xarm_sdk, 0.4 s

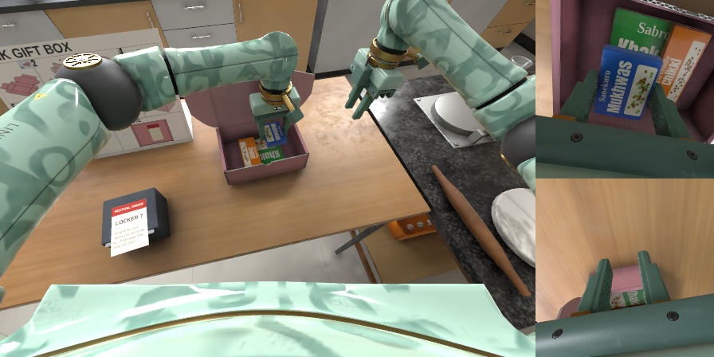R 556 -219 963, -4 12 -99, -96 -27 1, 30. L 537 -17 897, 1 0 -100, -26 97 0, 54. Base. Head 0 60. Camera 140 0 1336, 50 0 -87, 0 -100 0
right.set_servo_cartesian([555.5, -218.9, 962.5, 179.6, 7.2, -74.3])
right.set_gripper_position(229)
left.set_servo_cartesian([537.3, -16.5, 897.3, 179.9, 0.6, -164.9])
left.set_gripper_position(420)
base.move(0.0, 0.0, 0.0)
head.move(-0.1, 60.3)

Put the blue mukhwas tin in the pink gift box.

right.set_servo_cartesian([556.0, -218.9, 962.1, 179.6, 7.3, -74.3])
left.set_servo_cartesian([538.3, -17.8, 839.1, 179.9, 0.8, -164.9])
left.set_gripper_position(403)
head.move(-0.2, 60.2)
